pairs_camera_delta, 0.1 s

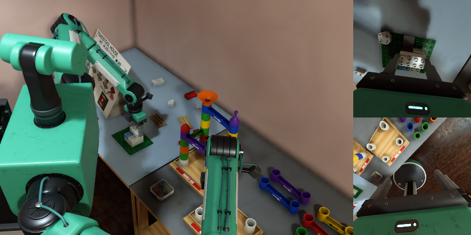R 107 238 1055, -2 76 65, 8 65 -76, 110. L -184 56 1719, -2 76 65, 62 52 -59, 62. Base. Camera 1234, 2 -76 -65

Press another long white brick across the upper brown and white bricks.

R: position x=+0 y=+0 z=+0 rotation rx=+0.1 ry=+0.0 rz=+0.0 | L: position x=-1 y=+2 z=+2 rotation rx=-0.1 ry=+0.0 rz=+0.0 grip=-10 | base forward=+0 left=+0 turn_left=+0.0
